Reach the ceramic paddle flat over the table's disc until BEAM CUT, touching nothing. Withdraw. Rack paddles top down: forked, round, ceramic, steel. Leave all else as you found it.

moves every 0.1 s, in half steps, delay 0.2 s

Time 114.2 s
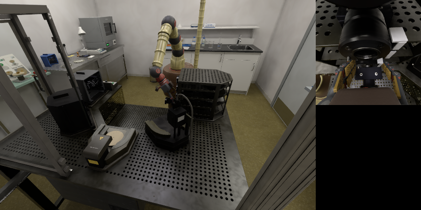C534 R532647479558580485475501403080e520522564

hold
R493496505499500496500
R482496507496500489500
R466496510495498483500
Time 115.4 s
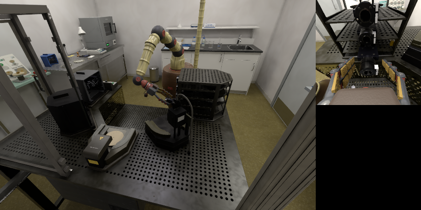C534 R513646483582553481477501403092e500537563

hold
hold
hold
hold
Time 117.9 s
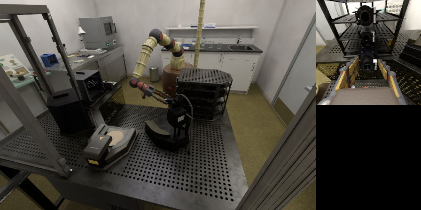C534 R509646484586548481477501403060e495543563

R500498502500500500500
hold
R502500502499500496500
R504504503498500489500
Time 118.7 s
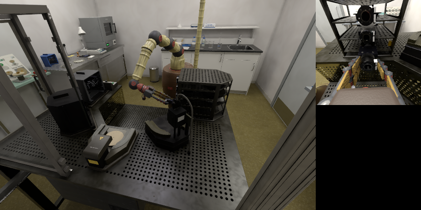C534 R510647484588543480478501403052e493547562

R544492494502500502500
R549488491503498507500
R551488492503498507500
R549488489
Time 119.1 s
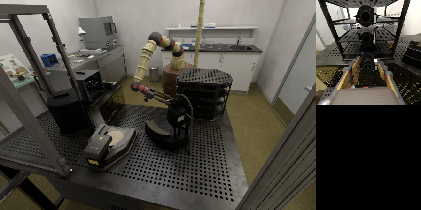C534 R515648483590539479477501403052e495546561

R547490491
R542492492
R531492496
R514494501
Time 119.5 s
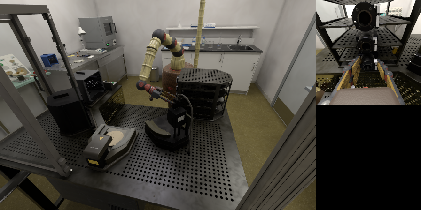C534 R526648480588543480477501403052e502542559

hold
hold
hold
hold
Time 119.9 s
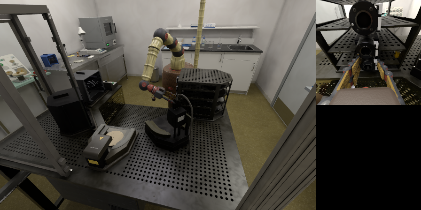C534 R530647479588543480477501403052e504542558

R499492504
R499490504
hold
hold
hold
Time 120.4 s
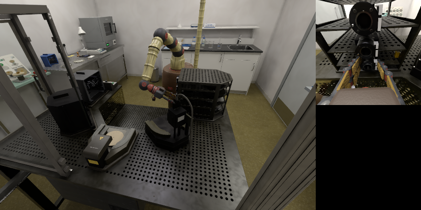C534 R530647479588543480477501403052e504541558

R499494504498500498533
hold
hold
hold
hold
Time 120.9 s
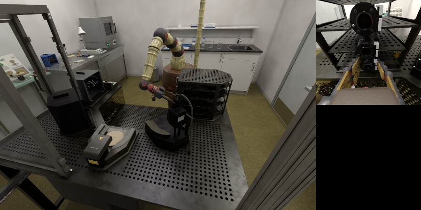C534 R530647479588543480477501403052e504541559

hold
hold
hold
hold
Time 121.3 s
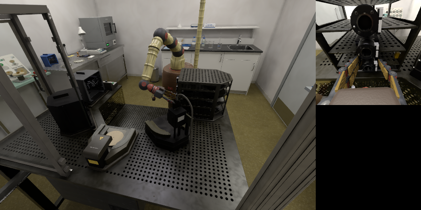C534 R530646479588542480477501403067e504541558

hold
R497496504
R480494508
R459490512
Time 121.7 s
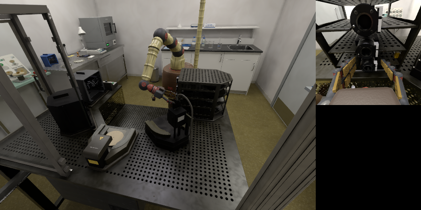C534 R530647479588542480477501403085e504541558

R437482518502500502500
R426472522503498507500
R422456522502500513500
R425444520503500515500
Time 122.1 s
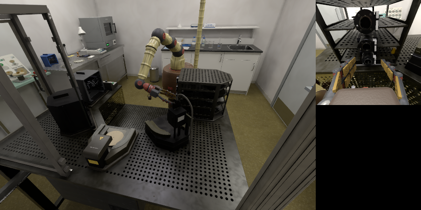C534 R520645482588543480477502403085e500542560

R427436520505500517500
R429436521504500519500
R433438520504498519500
R440444517505498517500
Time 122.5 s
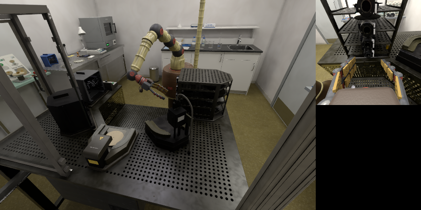C534 R503633486583553481477502403085e496534567

R453458513504500513500
R468468508502500511500
R484482507
hold
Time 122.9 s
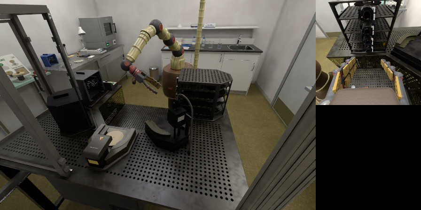C534 R491624489576563483477501403085e495528573

hold
hold
hold
hold
hold
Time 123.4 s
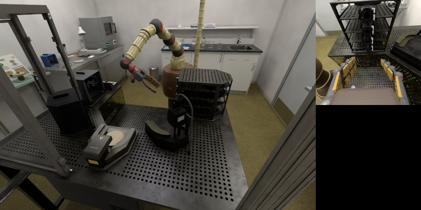C534 R490622489575564483477502403085e495526574

R502498502
hold
hold
hold
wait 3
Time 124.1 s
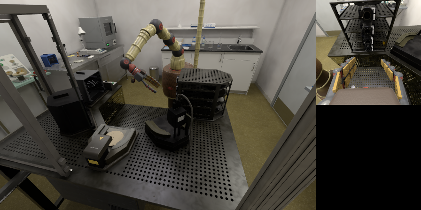C534 R490623489575564483477502403085e495526574

hold
hold
hold
hold
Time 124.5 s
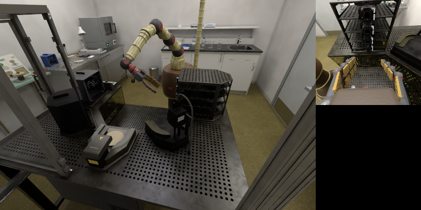C534 R490623489575564483477502403085e495526574

done
